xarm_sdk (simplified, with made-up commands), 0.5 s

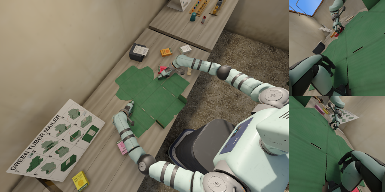R 629 -163 4, 9 17 -98, 45 87 19, 31, tips 11 9 91, 13 68 91, 5 37 62. L 634 178 4, 9 -17 -98, -43 88 -19, 31, tips 12 -9 91, 13 -69 91, 5 -37 62. Base. Camera 325 312 937, 30 -26 -92, -73 -68 -4
right.set_servo_cartesian([629.2, -163.4, 3.9, 168.8, 0.1, 152.6])
right.set_gripper_position(328)
right.move_thumb(11.5, 8.7, 90.9)
right.move_index(13.2, 68.3, 91.0)
right.move_middle(5.2, 36.6, 62.2)
left.set_servo_cartesian([633.7, 178.4, 3.8, -168.9, 0.5, -154.0])
left.set_gripper_position(331)
left.move_thumb(11.7, -8.6, 90.9)
left.move_index(13.0, -68.5, 91.0)
left.move_middle(5.3, -36.6, 62.1)
base.move(0.0, 0.0, 0.0)

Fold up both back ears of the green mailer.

right.set_servo_cartesian([629.8, -160.8, 11.4, 158.3, 0.0, 152.7])
right.set_gripper_position(296)
right.move_thumb(13.8, 11.8, 90.2)
right.move_index(13.2, 68.4, 91.0)
right.move_middle(5.2, 36.3, 62.9)
left.set_servo_cartesian([634.1, 176.6, 11.3, -158.4, 0.4, -153.7])
left.set_gripper_position(301)
left.move_thumb(13.9, -11.0, 90.8)
left.move_index(12.3, -68.4, 91.0)
left.move_middle(5.3, -36.7, 62.1)
base.move(0.0, 0.1, 0.0)
